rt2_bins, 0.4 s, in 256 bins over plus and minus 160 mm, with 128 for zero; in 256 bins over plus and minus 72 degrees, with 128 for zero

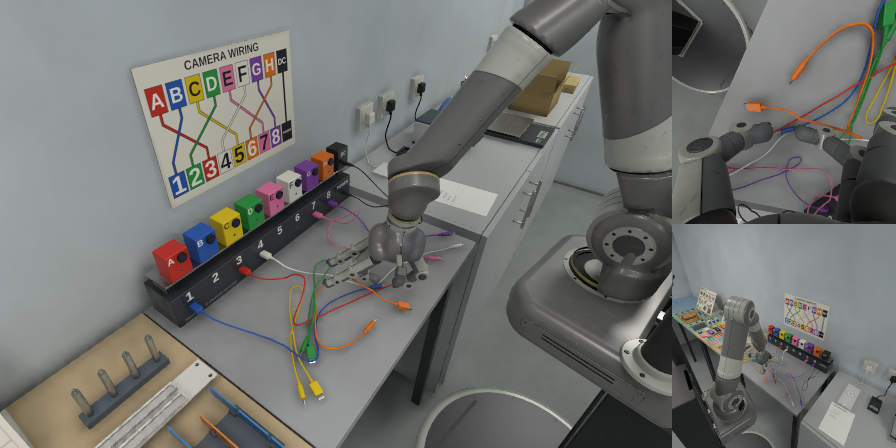R 387 228 931, 11 1 -99, 73 68 9, 26, tips 0 -26 158, 30 124 158, 0 24 160, -30 123 158. Base. Camera 1 725 1558, 59 -54 -60, -67 -75 1

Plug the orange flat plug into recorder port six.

0 118 118 126 127 130 56 211 128 128 128 128 128 128 128 128 128 128 128 128 128 128 128
